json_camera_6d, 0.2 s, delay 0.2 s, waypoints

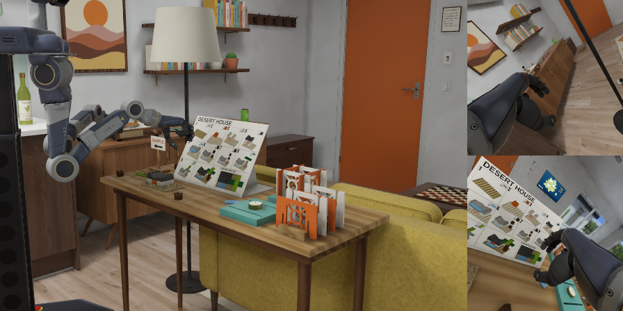R -191 -50 1805, 38 83 40, 77 -52 36, 46, tips 15 16 124, 24 77 125, 7 77 125, -10 40 66, -22 39 59. L -581 -105 2414, 10 79 60, -23 61 -76, 46, tips 15 -16 124, 24 -77 126, 6 -78 126, -10 -40 66, -21 -39 59. Base. Camera 523, 0 -98 -20
{"right": {"position": [-0.191, -0.050, 1.805], "rotation": [-0.509, -0.177, 0.842, 0.773, -0.523, 0.358], "gripper": 0.046, "thumb": [0.015, 0.016, 0.124], "index": [0.024, 0.077, 0.125], "middle": [0.007, 0.077, 0.125], "ring": [-0.010, 0.040, 0.066], "little": [-0.022, 0.039, 0.059]}, "left": {"position": [-0.581, -0.105, 2.414], "rotation": [0.968, 0.059, -0.243, -0.228, 0.610, -0.759], "gripper": 0.046, "thumb": [0.015, -0.016, 0.124], "index": [0.024, -0.077, 0.126], "middle": [0.006, -0.078, 0.126], "ring": [-0.010, -0.040, 0.066], "little": [-0.021, -0.039, 0.059]}, "base": [0.000, 0.000, 0.000]}

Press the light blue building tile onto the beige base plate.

{"right": {"position": [-0.192, -0.050, 1.805], "rotation": [-0.504, -0.177, 0.845, 0.778, -0.518, 0.355], "gripper": 0.048, "thumb": [0.015, 0.011, 0.125], "index": [0.022, 0.084, 0.127], "middle": [0.006, 0.069, 0.121], "ring": [-0.010, 0.040, 0.067], "little": [-0.021, 0.039, 0.059]}, "left": {"position": [-0.582, -0.105, 2.415], "rotation": [0.968, 0.059, -0.243, -0.228, 0.610, -0.759], "gripper": 0.046, "thumb": [0.015, -0.017, 0.125], "index": [0.024, -0.077, 0.126], "middle": [0.006, -0.078, 0.126], "ring": [-0.011, -0.041, 0.065], "little": [-0.021, -0.040, 0.059]}, "base": [0.000, 0.001, -0.001]}
